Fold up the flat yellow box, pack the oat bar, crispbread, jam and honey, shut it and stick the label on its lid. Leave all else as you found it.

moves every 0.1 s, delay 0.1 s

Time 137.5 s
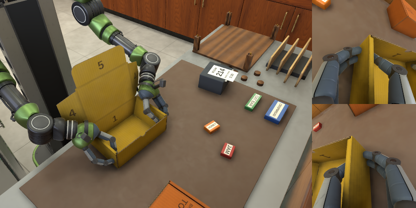C544 R465671360570563468438532428006t500486644i512506643m488512646e356606417 L504670402537558427437458435016t500518643i512488644m488481644e430606497

L503501505489498507500t500482491i500508497
L504501505489498507500
L504501506489497507500t500480491i500505498
L504500505489497507500
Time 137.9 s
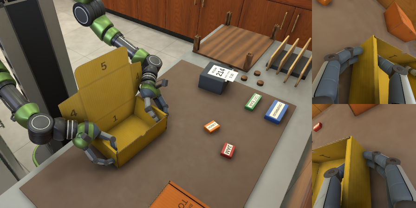C544 R465671360570563468438532428005t500486644i512505643m488511646e356606417 L505670403534552422441447439018t500520644i512490643m488480645e432606495

L503500505
L502500503494498504500t500479490i500502499m500516495
hold
L502499502i500500501
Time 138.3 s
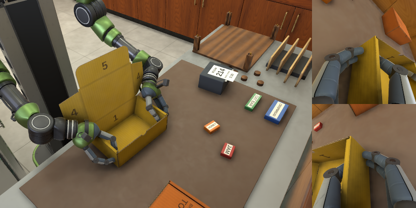C544 R465671360571563468438532428005t500485644i512504643m488511646e356606417 L505670404534549420444442441018t500521644i512491643m488479645e433606495

hold
hold
L500499501500500500500
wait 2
L500500501t500477489
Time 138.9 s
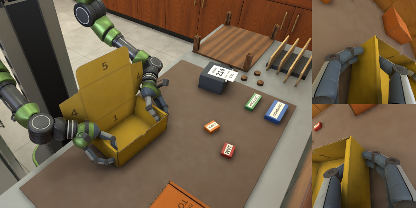C544 R465672360571563468438532428005t500485644i512504643m488511646e356606417 L505670404534550420443444440018t500520644i512490644m488479645e432606495

L499499501500500500500
hold
hold
hold
L499499501500500500500
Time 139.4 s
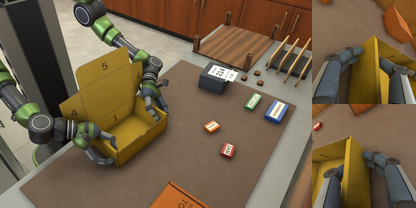C544 R465672361570563468438532428005t500485644i512504643m488511646e356606418 L505670404534551421442445440018t500520644i512490644m488479645e432606495

hold
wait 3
Lt500487495i500501500m500510498
Lt500499500i500501500m500501500
Lt500501500i500499500m500499500
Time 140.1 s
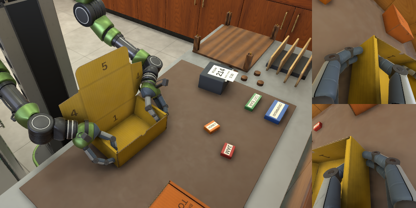C544 R465672361570563468438532428005t500485644i512504643m488511646e356606418 L505670404534551421441446440019t500520644i512489644m488479645e432606495

Lt500502500i500497500m500497500
Rt500516493i500484491m500496499 Lt500503499i500495500m500496500
Rt500515494m500497499 Lt500505500i500490501m500493501
Rt500517492i500483490m500495498 Lt500505500i500488502
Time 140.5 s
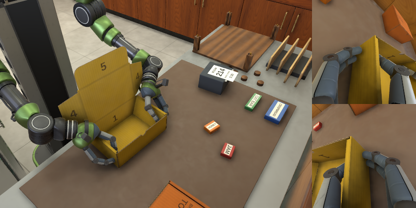C544 R465672360570563468438532428006t500485644i512505643m488511646e356606418 L505670404534551421442445440029t500526645i512485644m488475645e432606495

Rt500520491i500481489m500492497 Lt500505501i500489502m500498501
Rt500521490i500481488m500491496 L500500500i500492502
Rt500516493i500484491m500495498 Lt500502501
Rt500514494i500485492m500497499 Lm500500501
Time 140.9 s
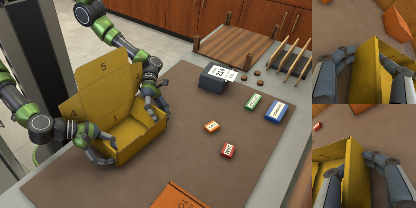C544 R465672360570563468438532428006t500485644i512505643m488511646e356606417 L505670404534551421442445440042t500533646i512474647m488473646e432606495

Lt500499500m500499500
Lt500498500i500499500
Lt500497500
Lt500496500
L499500499505500496500t500496499
